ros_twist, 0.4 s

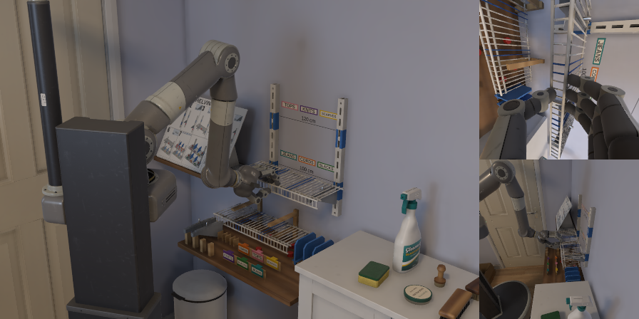R 610 -270 298, 78 -47 -41, 35 -21 91, 15, tips 0 -17 173, 30 22 177, 0 21 177, -30 22 177. Base. Camera -1366 -697 1131, 91 25 -34, 26 -97 0

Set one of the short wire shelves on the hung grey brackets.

twist: {linear: {x: 0.000, y: 0.002, z: 0.000}, angular: {x: 0.01, y: 0.00, z: 0.00}}
gripper: {position: 0.041}
thumb: {thumb_x: 0.000, thumb_y: -0.121, thumb_z: 0.054}
index: {index_x: 0.000, index_y: 0.073, index_z: 0.022}
middle: {middle_x: 0.000, middle_y: 0.069, middle_z: 0.021}
ring: {ring_x: 0.000, ring_y: 0.071, ring_z: 0.021}
cmd_vel: {linear: {x: 0.000, y: 0.000}, angular: {z: 0.000}}
